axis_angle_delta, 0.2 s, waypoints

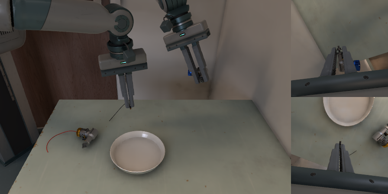R 704 85 90, 6 6 -100, -68 -73 -8, 4. L 863 257 150, 47 0 -88, -87 -18 -47, 17. Camera 1088 -371 516, -48 68 -56, 82 58 0

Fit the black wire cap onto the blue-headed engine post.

right position: -1.3 0.9 2.1; rotation: 0.65 -0.51 0.56 12.5; gripper: 0.0
left position: -2.8 -3.9 1.5; rotation: -0.84 -0.12 -0.53 13.2; gripper: 0.0
